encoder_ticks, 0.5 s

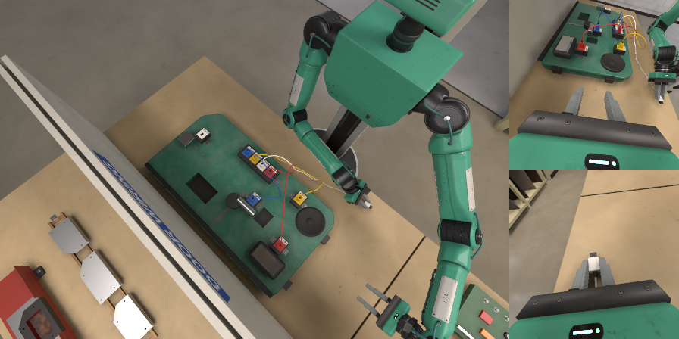R joints 18 -5 -74 89 -137 50 -33, 262 330 15, -16 79 -59, 98 20 0, 21. L joints 40 51 -18 61 -73 103 91, 610 481 210, 1 -83 -56, -100 -2 1, 42. Torso joints 718. Base. Camera 791 125 1145, -23 -24 -94, -71 71 0
2254,1988,1204,3059,485,2621,1669,21,2499,2632,1839,2744,1222,3225,3081,42,718,0,0,2048

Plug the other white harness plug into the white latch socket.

2246,2000,1227,3144,457,2686,1731,0,2498,2632,1839,2745,1222,3225,3081,42,718,0,0,2048
